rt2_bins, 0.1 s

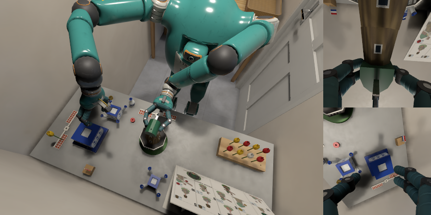R 578 -290 260, 21 -15 -97, 94 -25 24, 61, tips 0 -40 146, 12 39 147, -12 39 147. L 520 -67 202, 100 -1 0, 1 100 -3, 45, tips 0 31 145, 12 -32 147, -12 -29 147. Base. Camera 737 25 832, -44 -13 -89, -34 94 3

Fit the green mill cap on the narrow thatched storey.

0 128 128 128 128 128 128 130 128 128 128 128 128 128 128 128 128 124 128 129 128 128 128 155 128 129 128 128 127 128 128 127 128 128 128 128
